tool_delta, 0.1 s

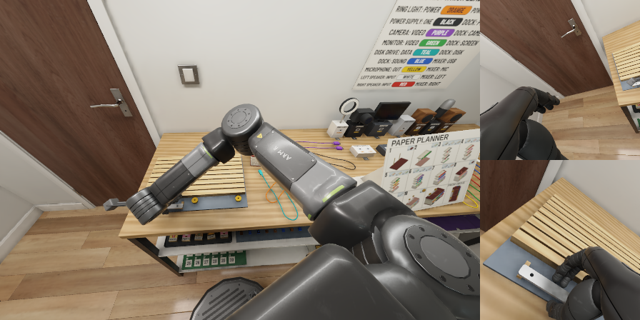R -262 554 300, -9 100 0, -8 0 100, 27, tips 15 26 125, 24 68 126, 6 68 126, -10 40 66, -21 39 59. L -427 105 -19, 0 100 0, 49 0 -87, 96, tips 15 12 123, 21 -106 124, 4 -106 125, -13 -107 122, -28 -104 102. Base. Head -30 44. Camera 581, 1 71 70, 100 -2 0

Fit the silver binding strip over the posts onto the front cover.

R499502505500500500501t500500500i500500500m500500500r500500500l500501499 L500500500500500500500 B500500500
